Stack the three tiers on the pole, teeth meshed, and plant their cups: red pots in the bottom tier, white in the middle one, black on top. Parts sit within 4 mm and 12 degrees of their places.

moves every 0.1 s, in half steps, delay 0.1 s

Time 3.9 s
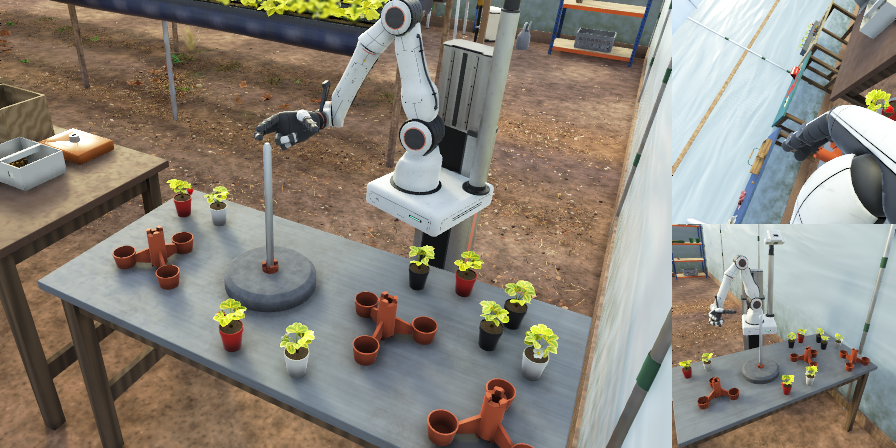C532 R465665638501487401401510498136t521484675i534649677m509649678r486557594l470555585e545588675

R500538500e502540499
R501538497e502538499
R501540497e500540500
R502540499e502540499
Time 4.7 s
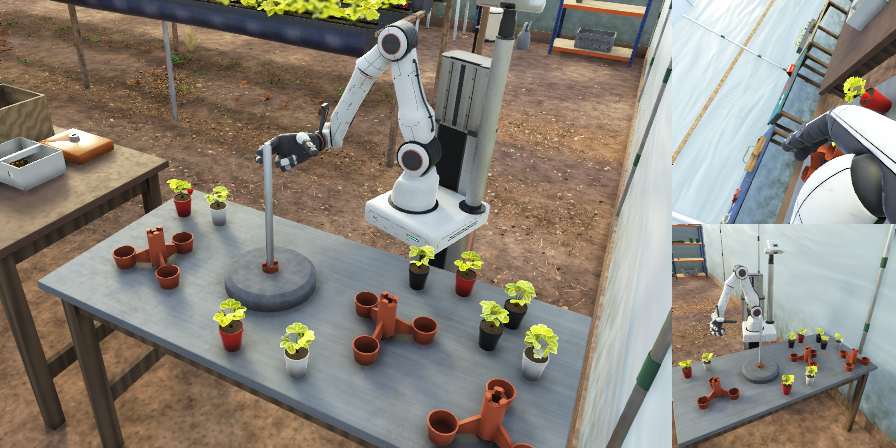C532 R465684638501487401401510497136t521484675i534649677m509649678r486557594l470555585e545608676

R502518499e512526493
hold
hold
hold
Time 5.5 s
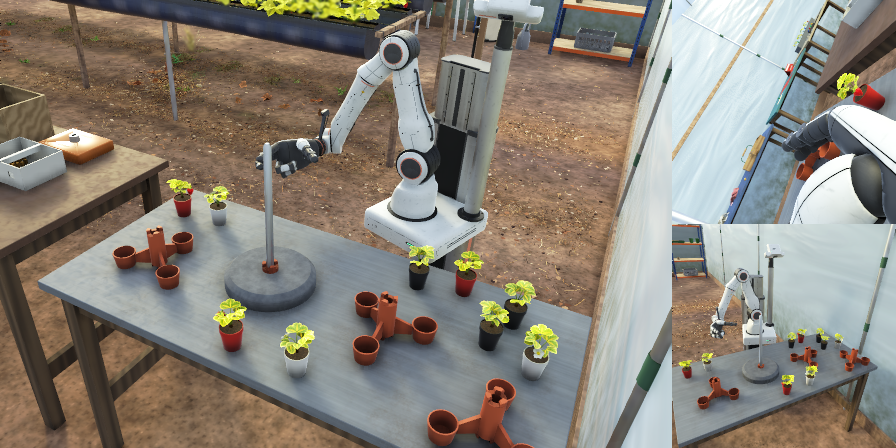C532 R465688638501487401401510498136t521484675i534649677m509649678r486557594l470555585e546611675

R486464458527506501500t500512501i500486501m500488500
R478456451535508500500t500513500i500489500m500488500
R474454446539508500500t500512500i500489500m500488500
R473454444540506502500t500512500i500489500m500488500
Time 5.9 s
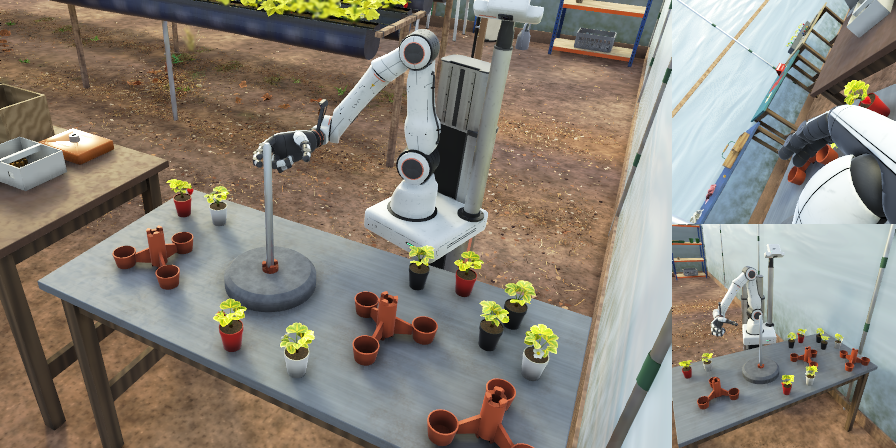C532 R461681628497508400400509503111t522500677i534631678m509634678r486557594l470555585e569607662

R472456442540506502500t500513500i500489500m500488500
R473458440540506502500t500512500i500489500m500488500
R478462435542504501500t500511500i500490500m500488500
R484466433540502502500t500503500i500495500m500495500
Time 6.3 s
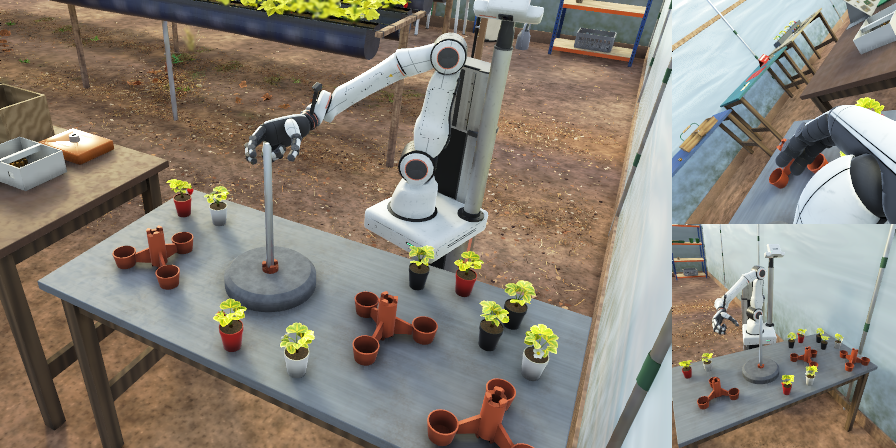C532 R455674617495533406401507508085t522513677i534618678m509621678r486557594l470555585e582609660

R491470430538502503500t500503500i500497500m500496500
R500476426536502502500t500501500
R511484430531502502500t500511499i499493499m500494499r500500497l501501498
R517490435526500504500t500501500i500499500m500499500r500500499l501500500
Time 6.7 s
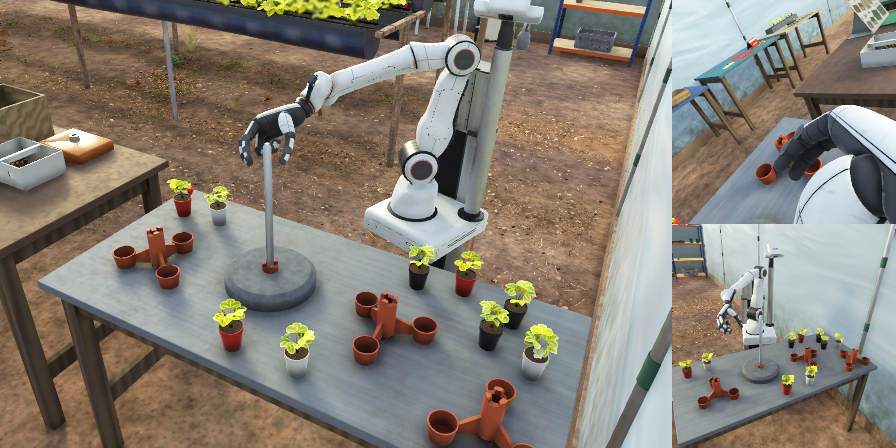C532 R454669600494561421401504510072t522519677i534612678m509613678r486557594l470555585e590610666

R524494441521500504500t499500500i500501500
R530500445516500502500t500496500r500500501l500500501
R534502448513500501500t500499500i500502500
R539506450511502500500
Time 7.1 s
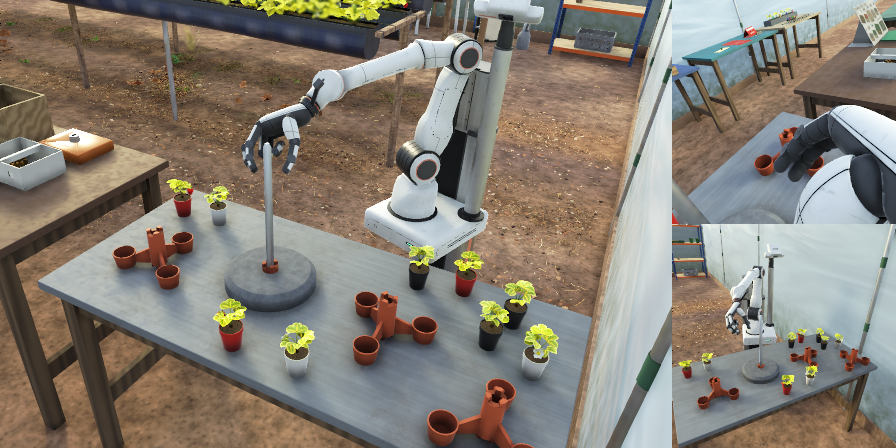C532 R458669589493571430401500511069t521521676i534611678m509612678r486557593l470555584e591611671

R543508453508502499500
R547512453508502499500
R552512453508504499500
R557514451506504499500
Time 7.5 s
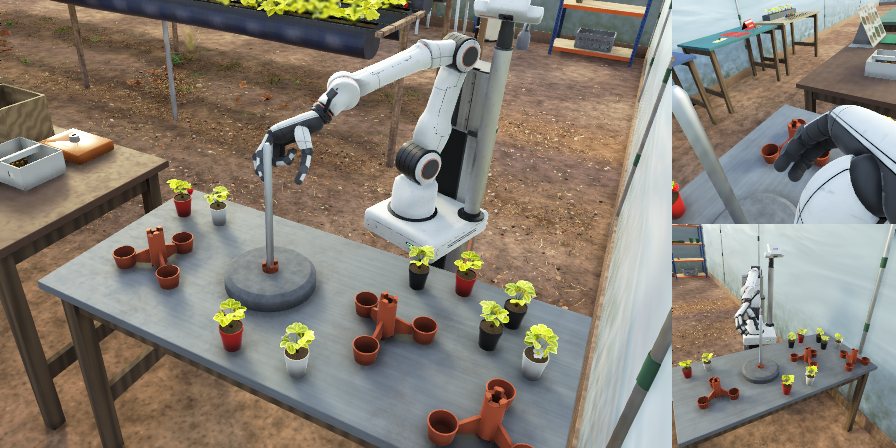C532 R468671578492576436401500513070t521521676i534612678m509612678r486557594l470556584e590611677

R566518447504506498500
R575524443504506498500
R583526440504508498500
R589528439504508498500
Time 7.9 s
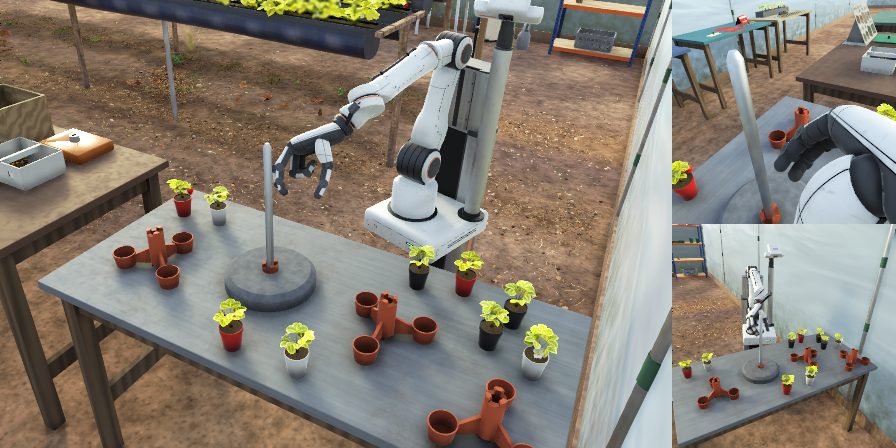C532 R482675567489579439402499518070t521521676i534612678m509612678r486557594l470556584e586612684

R590530441502508499500
R590530441499508498500
R592534440499508498500
R588534442499508498500
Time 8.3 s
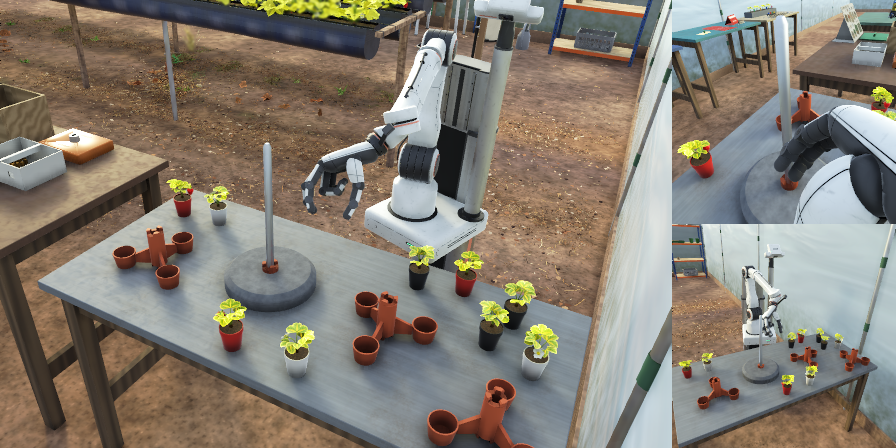C532 R502681554483579441403499525070t521521676i534612678m509612678r486557594l470556584e575610683

R586536442498508496500
R590538441497508497500
R585538441497508499500
R580542438497508499500
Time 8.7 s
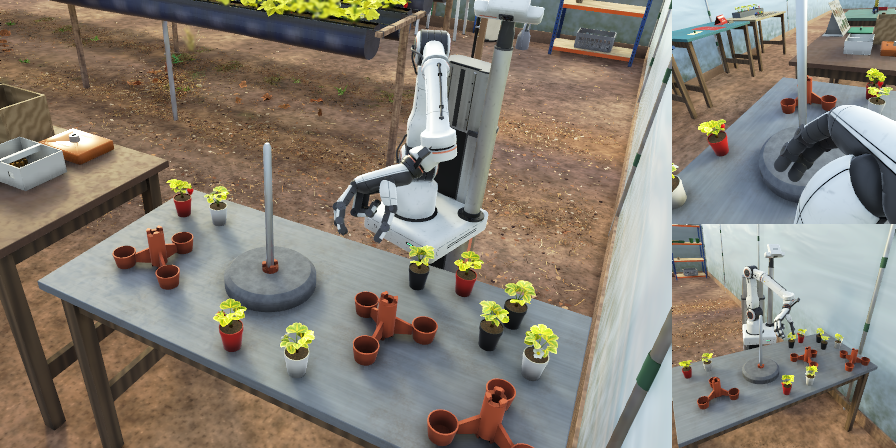C532 R522688540478578441406499533070t521521676i534612678m509612678r486557594l470556584e569608668

R573546437497508499500
R564546437499506498500
R542540447498504496500
R519530463
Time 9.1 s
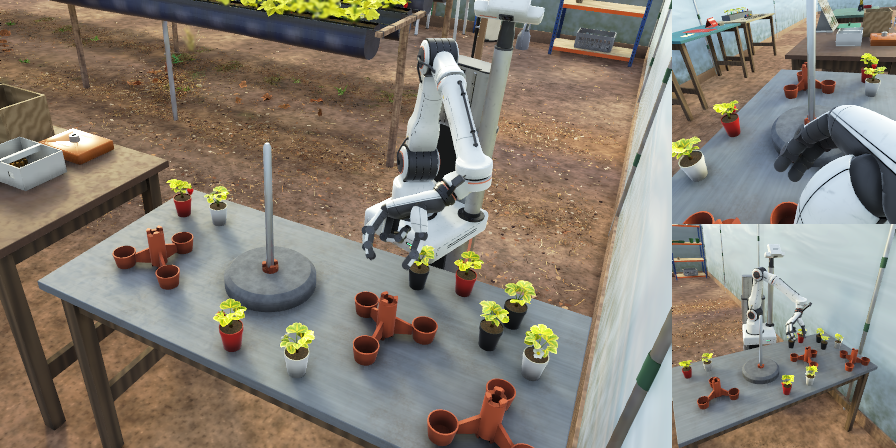C532 R538697526474577442408498539070t521521676i534612678m509612678r486557594l470556584e571609647

R505518481
hold
hold
hold
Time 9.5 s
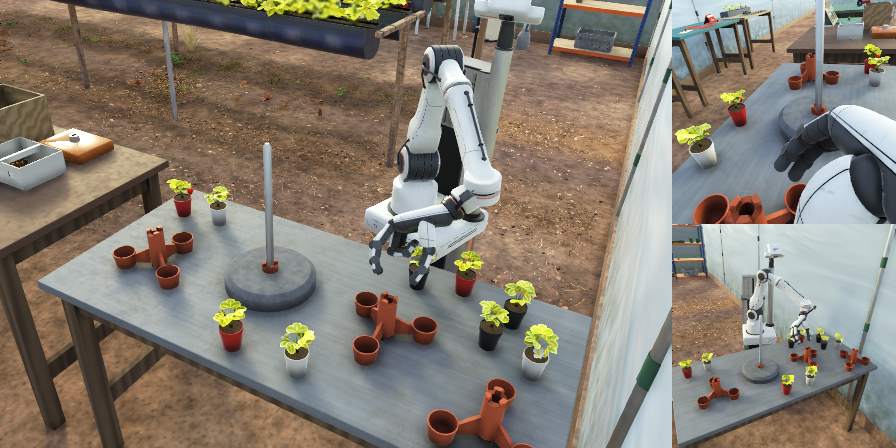C532 R541702521474577441408500540070t521521676i534612678m509612678r486557594l470556584e573610640

R499500503500500500500
hold
R498506496
R497518488
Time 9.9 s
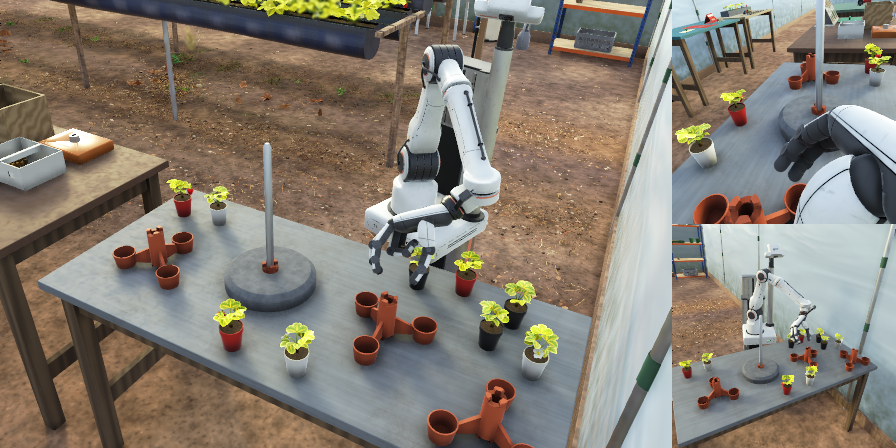C532 R541702521474577441408500540070t521521676i534612678m509612678r486557594l470556584e573610640

R493532479
R490542472
R488546468t500505500i500495500m500495500
R485544467
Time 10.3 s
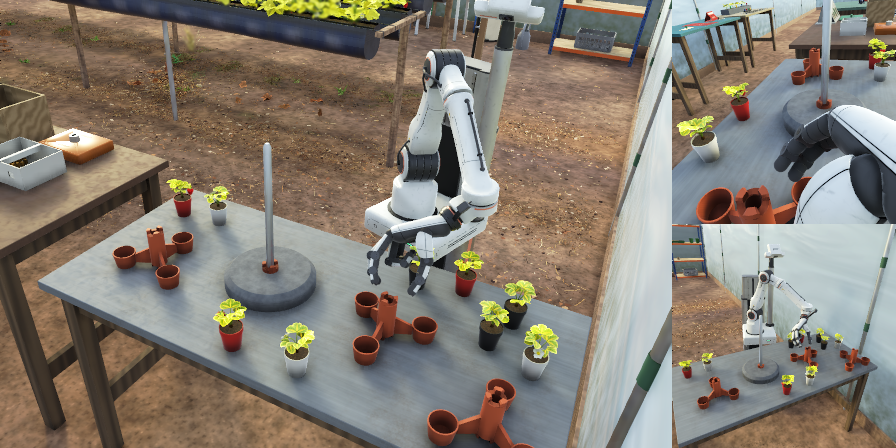C532 R540708516474577441408500540070t521521676i534612678m509612678r486557594l470556584e573613633

R485538472t500505500i500495500m500495500
R488530479t500504500i500496500m500496500
R493518488t500501500i500499500m500499500
R496506495t500506499i500496499m500497499r500500498l500500499
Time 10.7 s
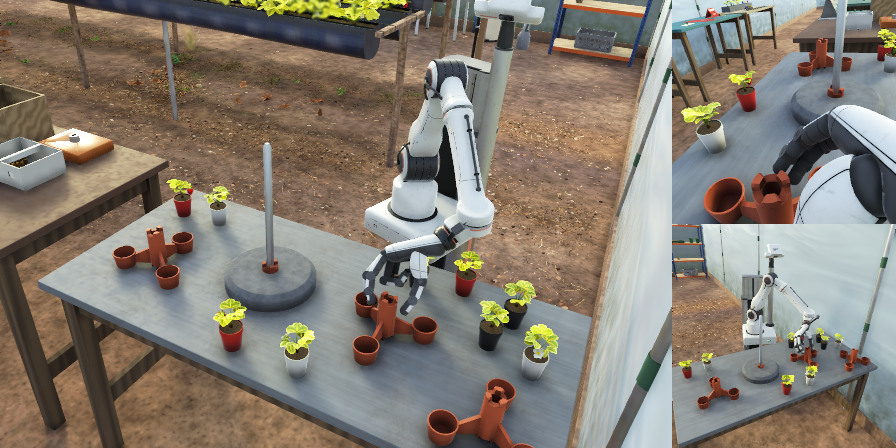C532 R537717510474577441408500540059t521526676i533606678m509606678r486557594l470556584e574616624

Rt500499500i500499500m501500500r500499500l501500500
Rt500506499i500496499m500496499r500500499l501500499
Rt500499501i500500501m500500501r500500501l501500501
Rt500505500i500498500m500498500r500500499l500500499
Rt500498501i500502501m500501501r500500501l500500501
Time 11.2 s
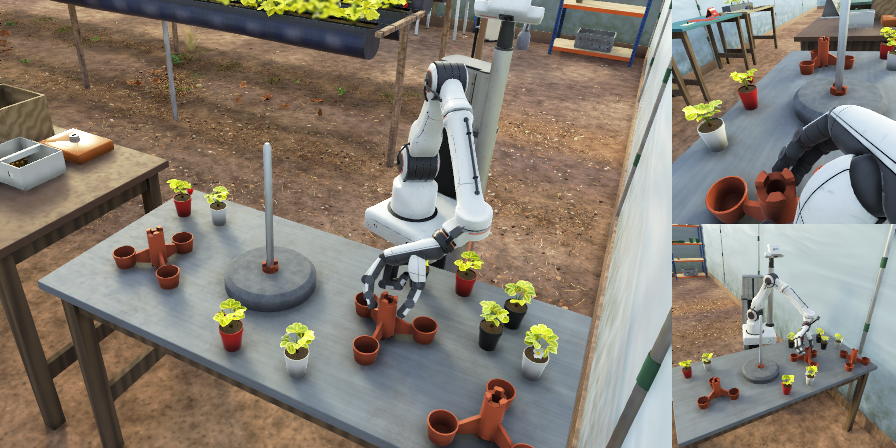C532 R537718509474577441408500540050t522531676i533603678m509603678r486557593l470556584e574617623

R500498504i500501500
Rm500501500
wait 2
Rt500506500i500495500m500495500
hold
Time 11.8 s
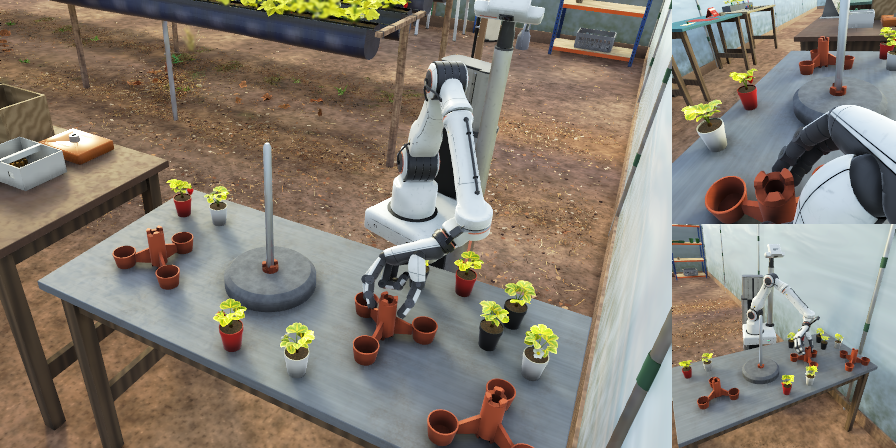C532 R537718509474577441408500540053t521529677i534604678m509604678r486557594l470556585e574617623

Rt500506500i500495500m500495500
Rt500505500i500495500m500495500
Rt499500500i500495500m500495500
Rt500499500i500495500m500495500
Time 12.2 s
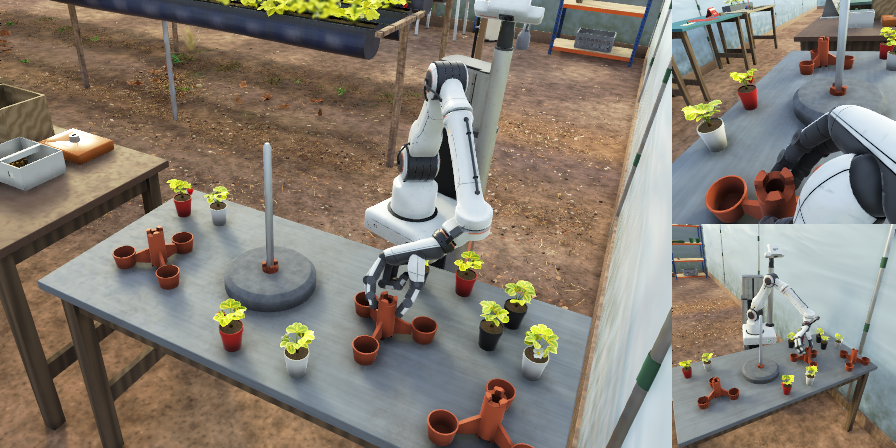C532 R537718509474577441408500540039t522536677i534596678m509596678r486557594l470556585e574617623

Rt500501500i500499500m500499500
Rt501510498i500498499m500498499r500500498l500500499
Rt501518496i499495498m500496498r500500496l501500496
Rt501521495i499492498m500492497r500500496
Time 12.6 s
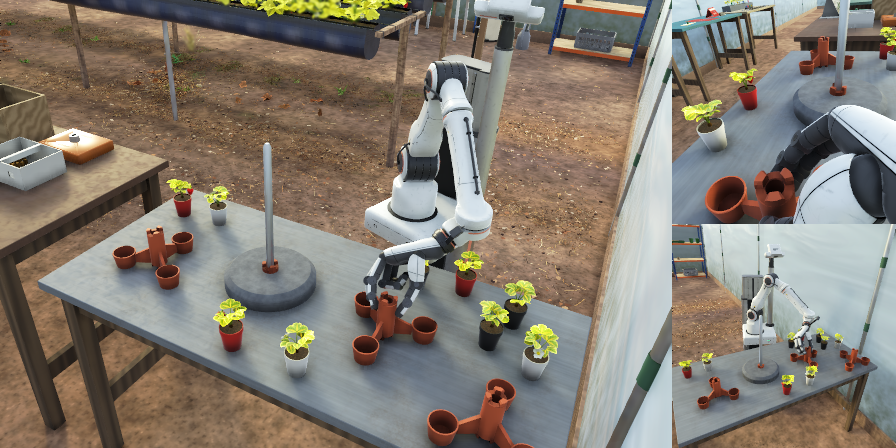C532 R537718509474577441408500540037t522537677i534595678m509595678r486557593l470556584e574617623

Ri499491498r500500496l501501496
Ri499490498m500491497r500500496l501501496
Rr500500496
Rr500501496l500501497
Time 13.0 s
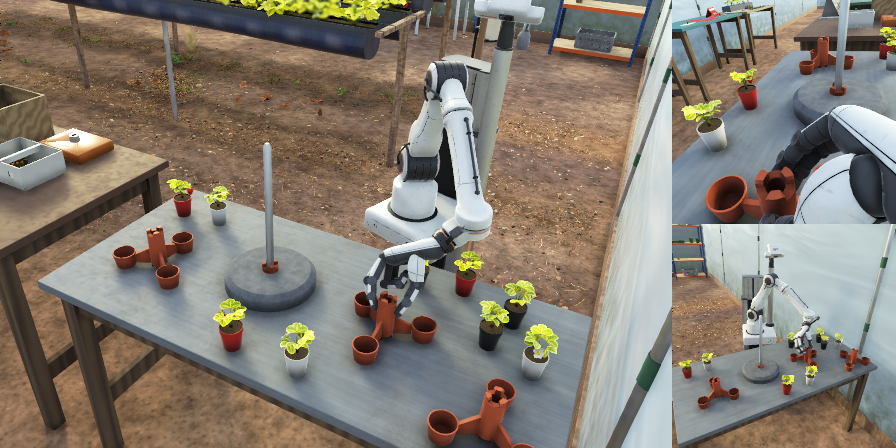C532 R537718509474577441408500540035t521538677i534595678m509595678r486557587l470557578e574617623

R501496502m499491497r500501496l500501497
R501486502
R501466502t502519495r499501496l500501497
R495442504
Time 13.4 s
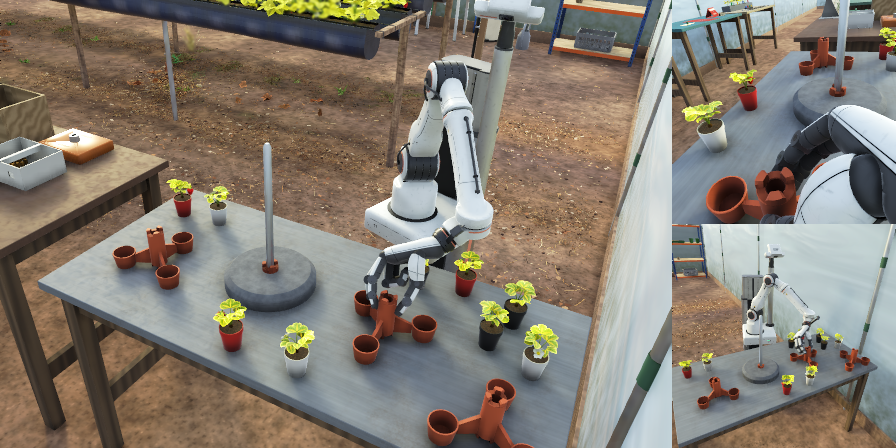C532 R537715509474577441408500540035t521538677i534595678m509595678r486558583l470558575e573616624

R489420509
R477408517r500502498l500501498
R467406523500502500500
R459406531
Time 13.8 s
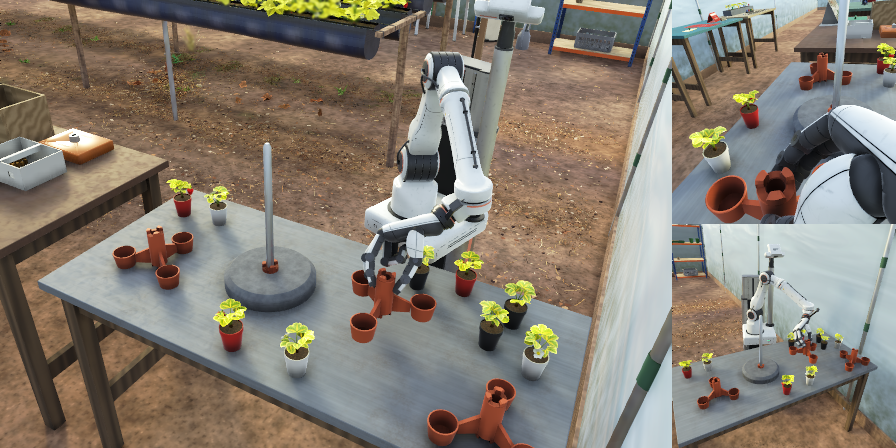C532 R532697512474577441408500540035t521538676i534595678m509595678r486560580l469559572e571612635

R454412535500502500500r499502499
R452412539
R450412540498504501500
R450414540
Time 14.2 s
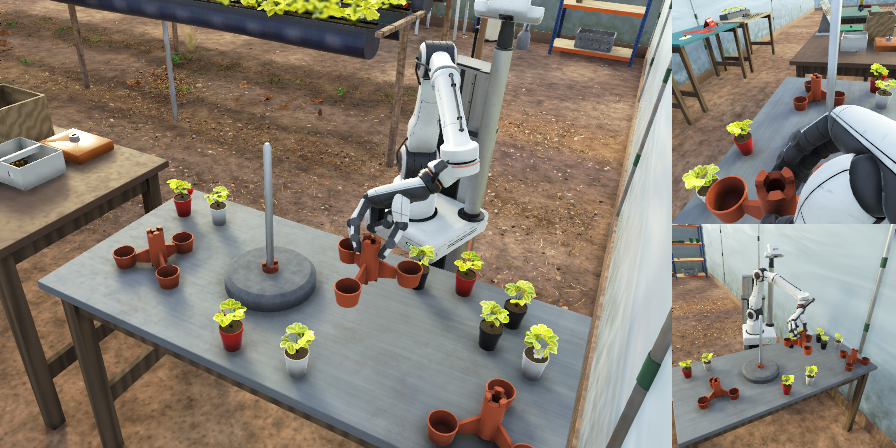C532 R523680519474577442409500541035t521538676i534595678m509595678r485561579l469560572e569609645

R450418540501504502500
R451416541
R451416541
R449416542498504501500
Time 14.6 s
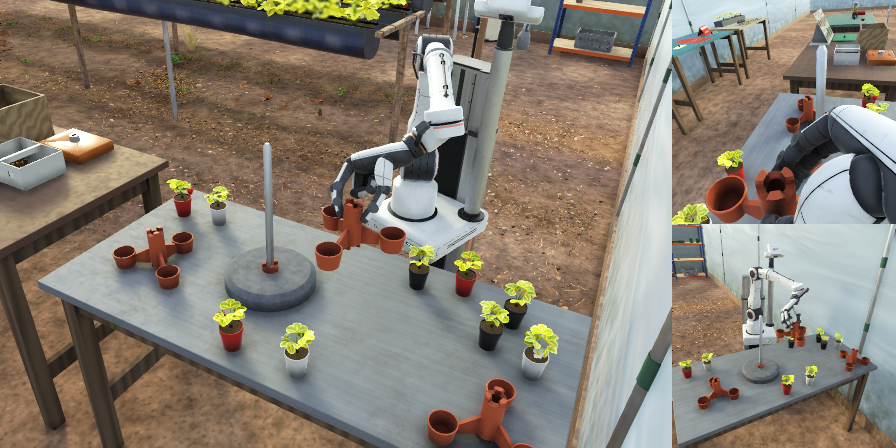C532 R511660529473577442409500543035t521538676i534595678m509595678r485561579l469560572e568608658

R449414542
R449416542500504500500
R447416543501504502500
R448420540t503518495
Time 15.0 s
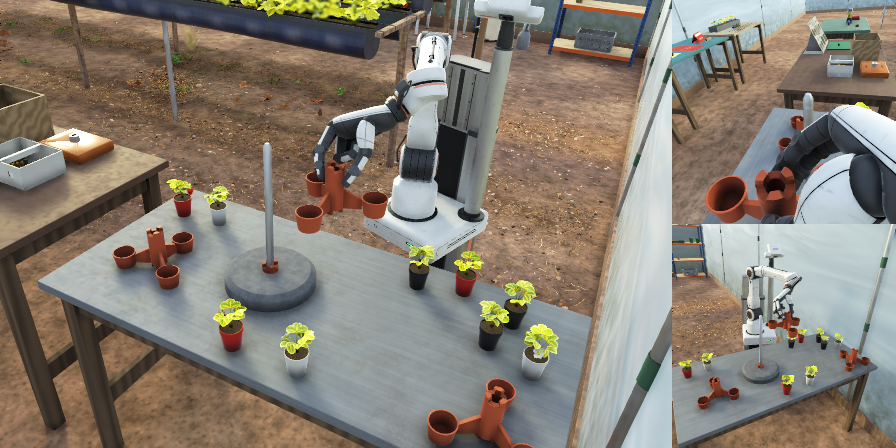C532 R501644537472577443410501544035t521538676i534595678m509595678r485561579l469560572e569607663

R446418541499504503500
R442422541
R436422539
R434428538500502500500
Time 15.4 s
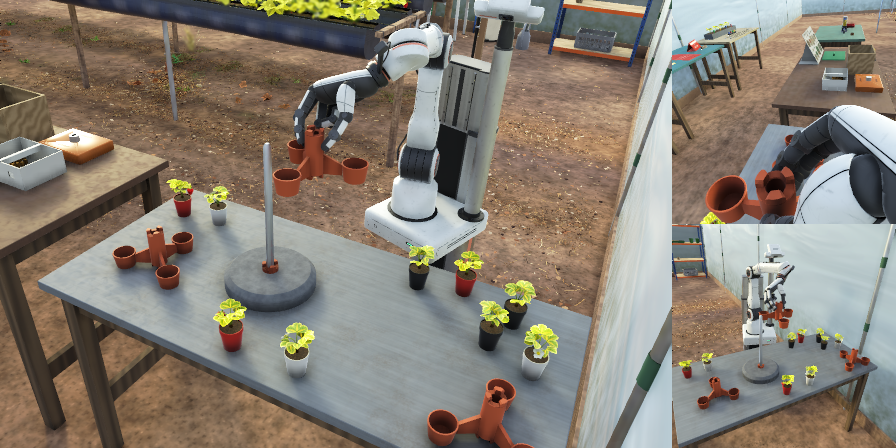C532 R488627546471577443411500546035t522538676i534595678m509595678r485561579l469560572e569608665

R427430539
R423442534
R422454530
R428470525
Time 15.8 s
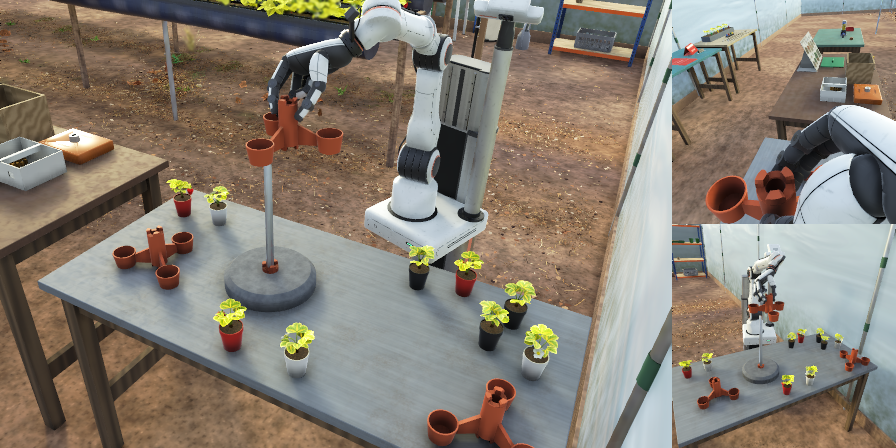C532 R470612554471578444411501546035t522538676i534595678m509595678r485561579l469560572e567608659

R445488518
R467498510
hold
R499498503
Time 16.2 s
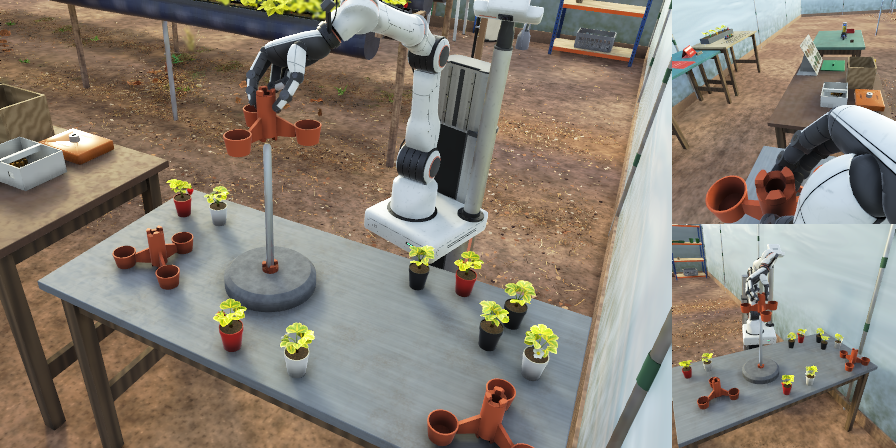C532 R461611556471577444411500546035t522538676i534595678m509595678r485561579l469560572e565608657

hold
hold
hold
R501510508498500501500
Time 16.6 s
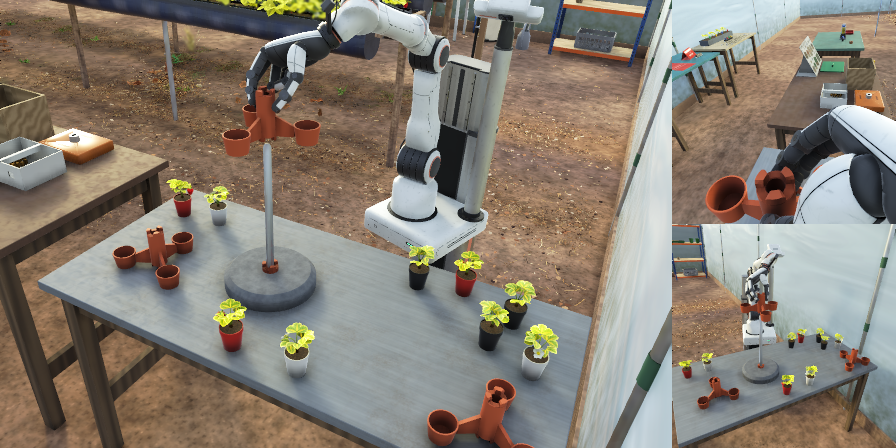C532 R461611556470577444411500546035t522538676i534595678m509595678r485561579l469560572e565608657

R501520513496500502500
R502528510
R502530504
R501538502
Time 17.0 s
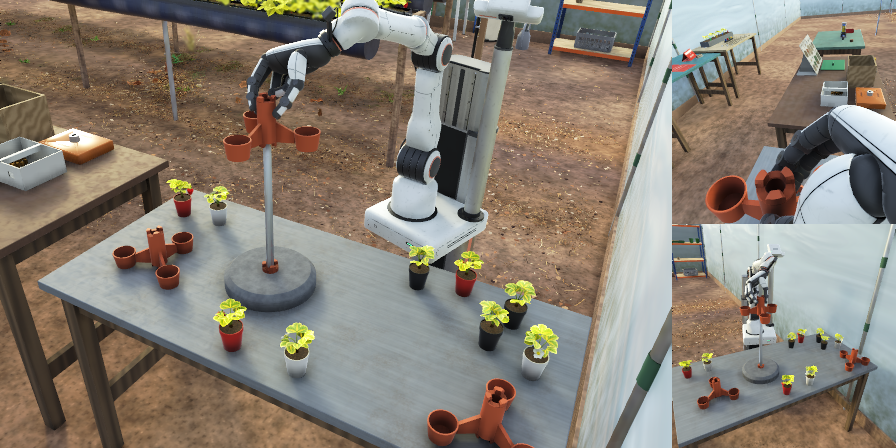C532 R461616557470576442411500546035t522538676i534595678m509595678r485561579l469560572e568608661

R501546502
R501560502
R501578502
R500588504
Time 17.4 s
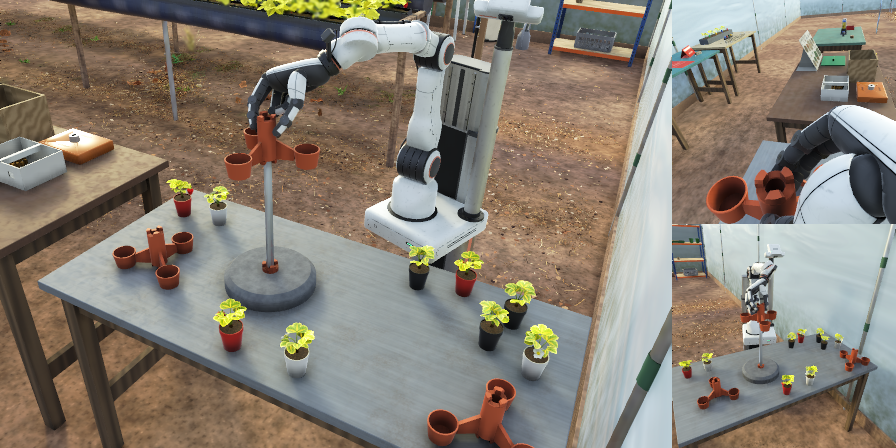C532 R461629557470576442411500546035t522538676i534595678m509595678r485561579l469560572e569607663

R500592504
R501592502
R501592502
R501592502
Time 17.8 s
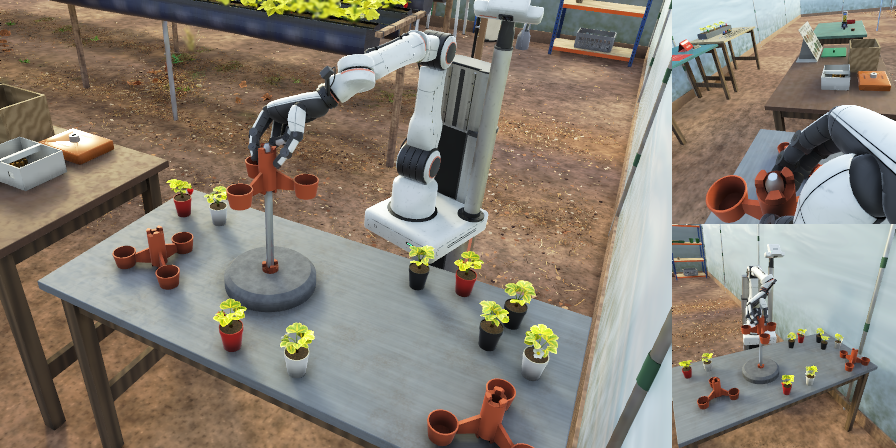C532 R461649557470576442411500546035t522538676i534595678m509594678r485561579l469560572e571608666

R501590502
R499592503
R499590503
R501592502
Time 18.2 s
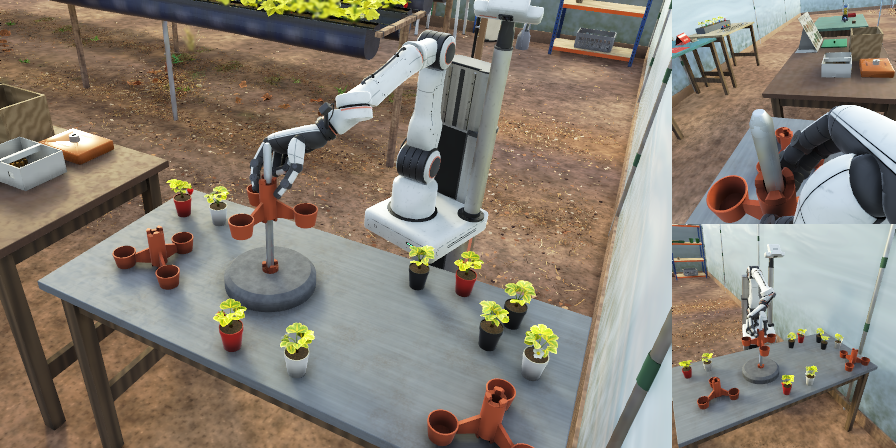C532 R461670557470576442411500546035t522538676i534594678m509594677r485561579l469560572e571608665

R501590502
R501592502
R499586503
R501572502
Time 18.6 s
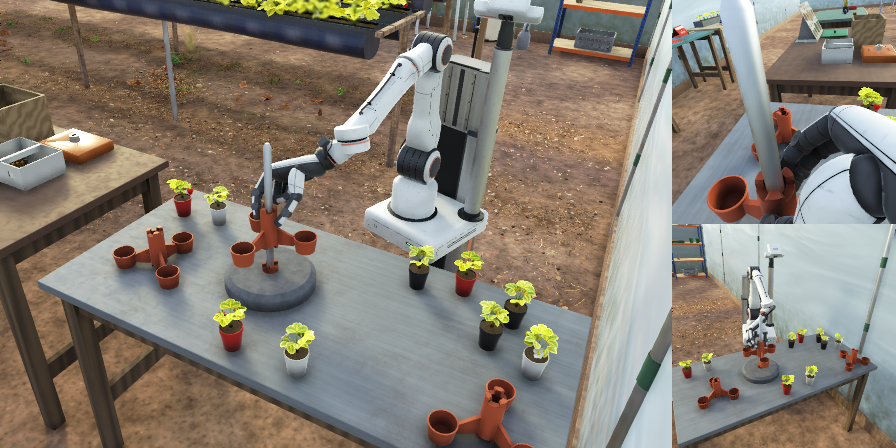C532 R461690556470576442411500546035t522538676i534594678m509594677r485561579l469560572e567608660

R501552502
R501526502
hold
hold
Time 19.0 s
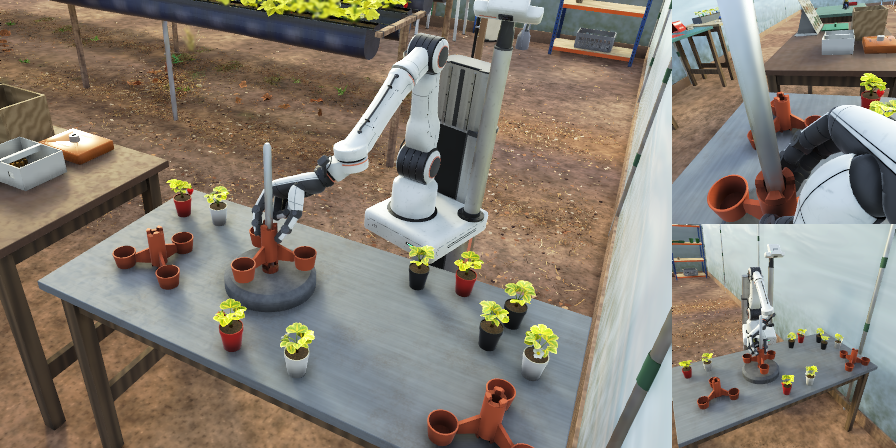C532 R461700556470576442411500546035t522538676i534594678m509594677r485561579l469560572e564608656

hold
R499504503500498500500
R500512504500494500500
R500518504
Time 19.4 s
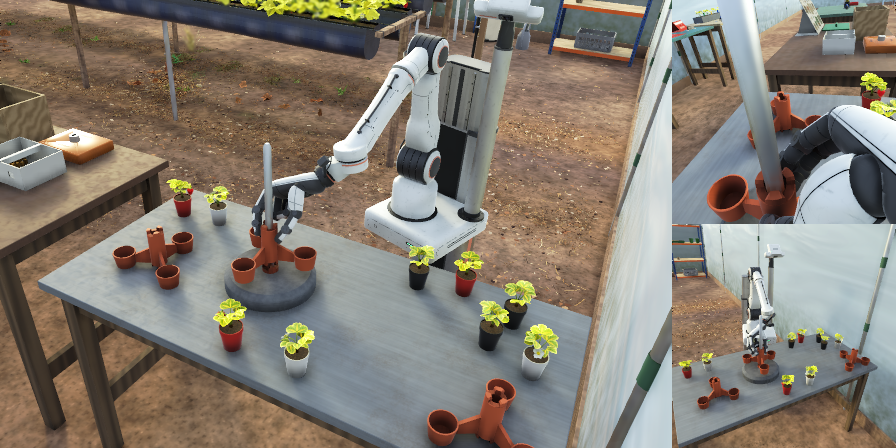C532 R461701556470576442411500545035t522538676i534594678m509594677r485561579l469560572e564608656

R500516504
R501510502
hold
hold
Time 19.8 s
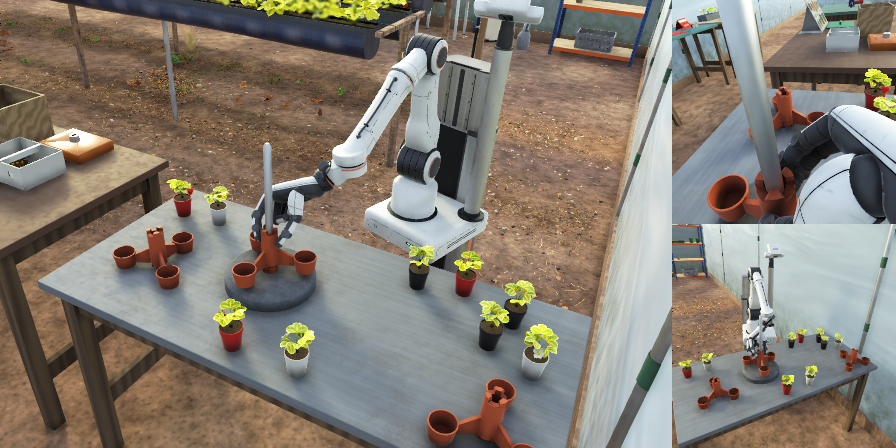C532 R461704556471576442410500544035t522538676i534594678m509594677r485561579l469560572e563608655

hold
R501498502t500510498i499495499m500496499
Rt501500500i500499500m500499500
Rt500499500i500501500m500501500
Rt500499500i500502500m500502500
Rt500499500i500503500m500503500
Rt500498500i500503500m500503500
Rt500494500i500506500m500506500r500498505l501498505
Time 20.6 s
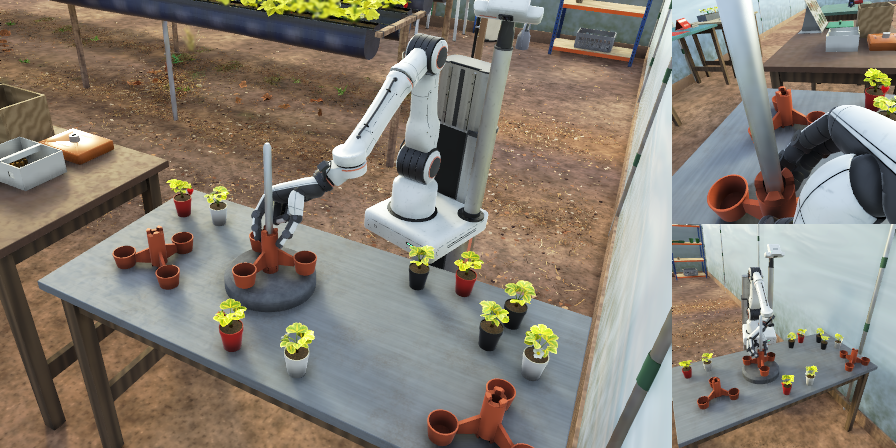C532 R461704557471576442410500544040t522535677i534596678m509596678r485561579l469560572e563608655

Rt499495500l500498504
Rt499497500r500497510l501497508
Rl501499505
Rm500501500r500500505l501500505
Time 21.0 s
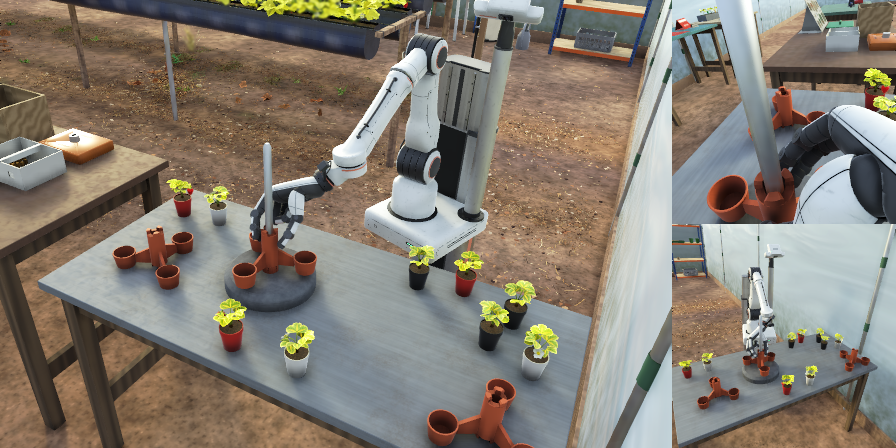C532 R461704557471576442410500544051t521530677i534602678m509602678r486558587l469556578e563608655

Rr500500503l501500502
Rr500500503l500500502
Rl500500502
Rr500500502l500500502
R505490511t500495500i500506500m500505500r500499502
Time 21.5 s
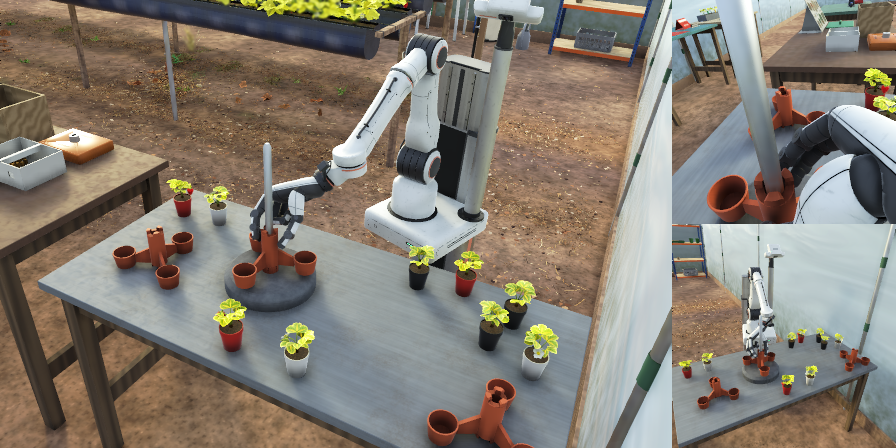C532 R461704557471576442410500544052t521530677i534602678m509603678r486558592l469556582e563608655

R511476526l501499501
R524458540l501499501
R536446547500502500500m500502500
R557444536500506500500t500496500i500503500m500504500
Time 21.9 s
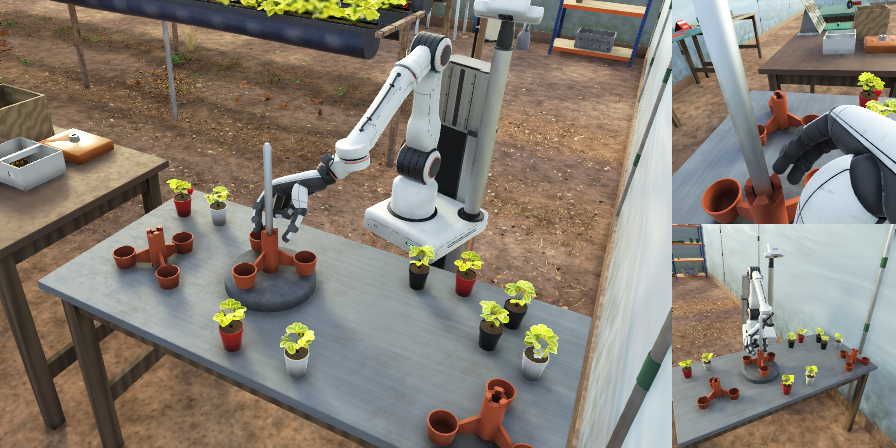C532 R464698563471576442410499544061t521525677i534608678m509608678r486557594l470555584e571608665

R583454505502512499500t500491500i500509500m500509500
R589470465504514498500t500491500
R578486429503512497500
R554500404503508497500m500502500
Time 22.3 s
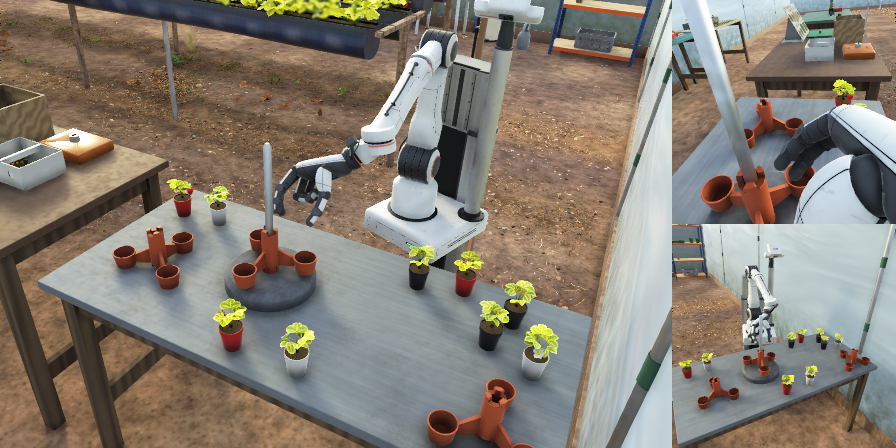C532 R479690563466576444414499551076t521518677i534616678m509615678r486557594l470555584e573608672

R528508394503506497500
R501512388
R475514393501498497500
R453514398
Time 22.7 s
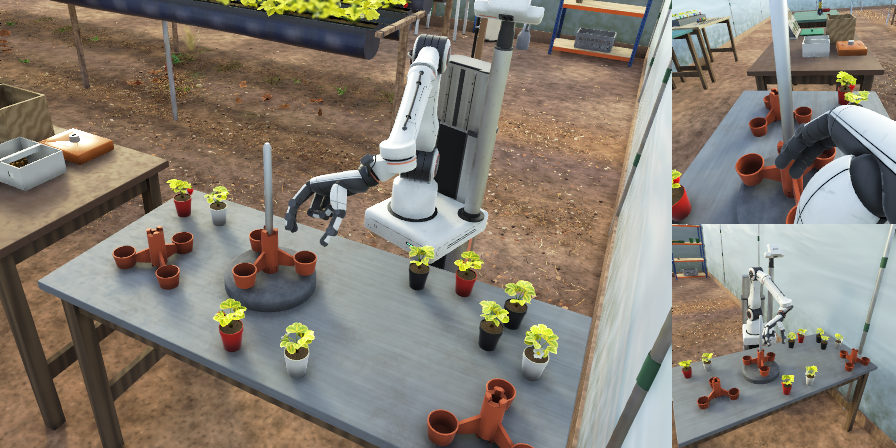C532 R486691541464578448417499556080t521516677i534617678m509617678r486557594l470555584e566608652

R437514412499496498500
R422516423499494498500
R411516432500494500500
R409520442498494501500
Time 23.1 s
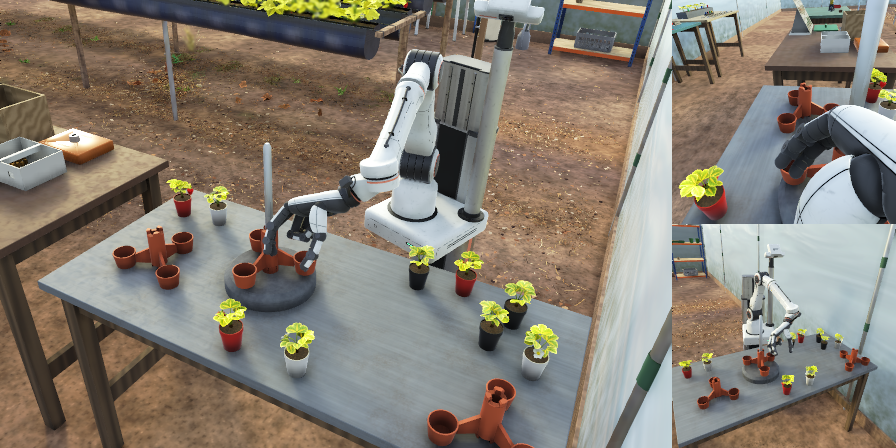C532 R471695519467580449416500554080t521515677i534617678m509617678r486557594l470555584e555616627

R411522447
R426524456498496501500
R449522463
R474514476
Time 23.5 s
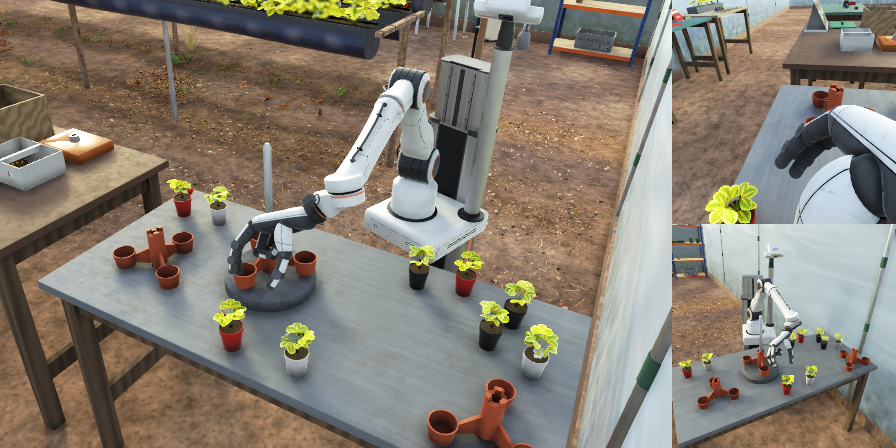C532 R455700508469580449414500551080t521515677i534617678m509617678r486557594l470555584e547623617

R491504489
hold
hold
hold
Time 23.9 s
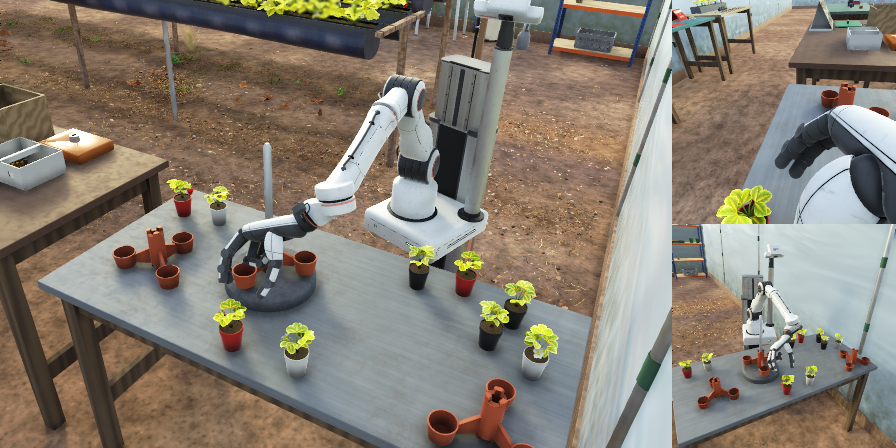C532 R452702505469580448414500551080t521515677i534617678m509617678r486557594l470555584e545625614

R495518498
R491538491
R487556481
R485558476t500504500i500497500m500497500
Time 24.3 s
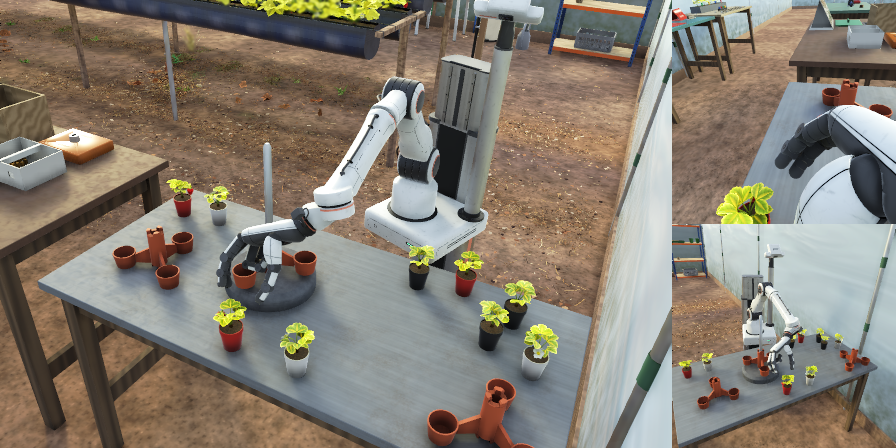C532 R451706504469580448414500551080t521515677i534617678m509617678r486557594l470555584e544627612

R482558473t500506500i500495500m500495500
R481554471
R482546473t500504500i500495500m500495500
R487532480t500500499i500499500m500499500
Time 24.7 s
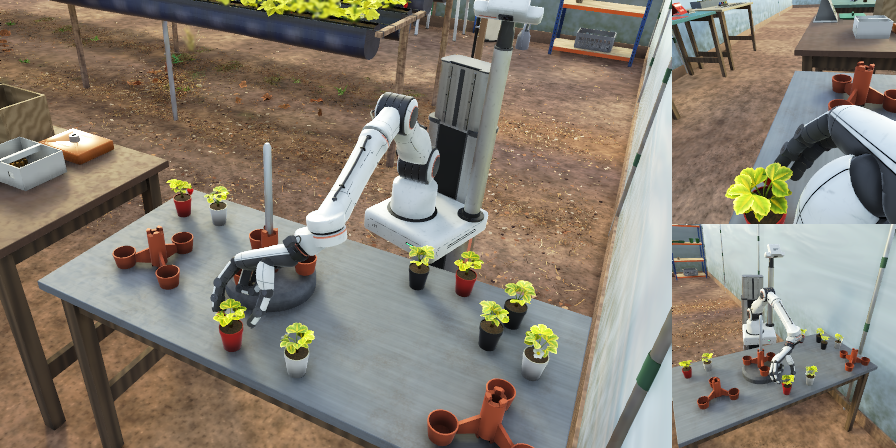C532 R447719497469580448414500551071t521520677i534613678m509613678r486557594l470555584e540636604

R494514492t500504500i499497500m500498500r500501498l500500499
R497502499t500501500i500498500m500498500r500501500l501500500
Rt500502500m500499500
Rt500505499i500496499m500496499r500500498l501500498
